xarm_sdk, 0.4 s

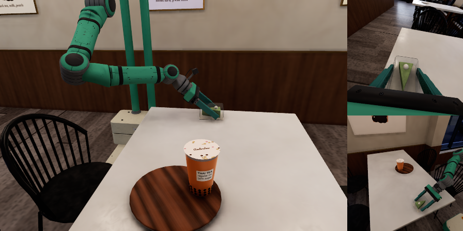R 244 581 773, -4 76 -65, 100 5 0, 80. Camera 1274 594 1249, -88 -18 -43, -18 98 -3
arm.set_servo_cartesian([244.3, 581.2, 773.3, 179.9, -49.7, 92.8])
arm.set_gripper_position(530)

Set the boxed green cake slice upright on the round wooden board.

arm.set_servo_cartesian([259.0, 575.7, 816.0, 180.0, -49.8, 88.0])
arm.set_gripper_position(497)
